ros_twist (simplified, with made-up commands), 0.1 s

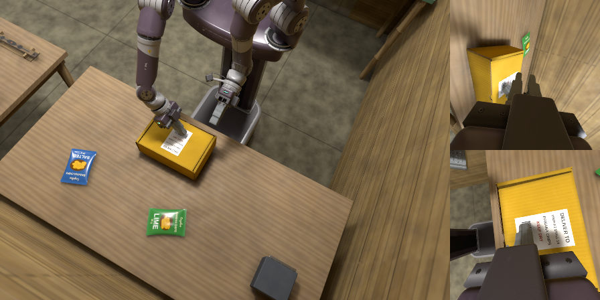R 501 13 105, -1 57 -82, 100 1 0, 0. L 441 119 187, 90 1 -44, 44 0 90, 15. Base. Camera 912 326 1114, -39 -12 -91, -47 88 8

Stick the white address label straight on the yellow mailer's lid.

right_twist: {linear: {x: 0.000, y: 0.000, z: 0.000}, angular: {x: 0.00, y: 0.00, z: 0.00}}
right_gripper: {position: 0.000}
left_twist: {linear: {x: 0.000, y: 0.000, z: 0.000}, angular: {x: 0.00, y: 0.00, z: 0.00}}
left_gripper: {position: 0.015}
cmd_vel: {linear: {x: 0.000, y: 0.000}, angular: {z: 0.00}}
